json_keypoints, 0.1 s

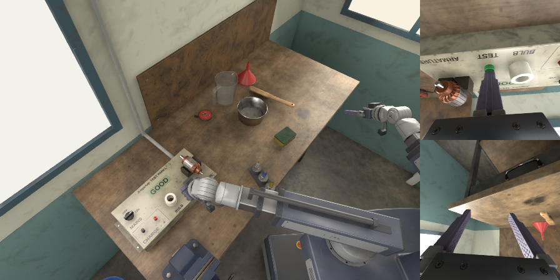R 631 -111 116, 71 8 -70, -11 99 0, 80. L 298 706 84, 40 39 -83, -70 71 0, 0. Camera -121 620 1010, 57 -3 -82, -6 -100 0
{"right": {"points": [545.7, -119.7, 199.6, 636.7, -160.3, 116.0, 626.2, -60.9, 116.1]}, "left": {"points": [250.0, 658.4, 183.8, 291.1, 712.7, 84.4, 305.1, 698.4, 84.5]}}

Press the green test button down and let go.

{"right": {"points": [546.1, -119.2, 199.5, 637.0, -159.9, 115.9, 626.4, -60.5, 115.9]}, "left": {"points": [242.7, 651.6, 189.0, 290.2, 711.8, 96.2, 304.2, 697.5, 96.2]}}
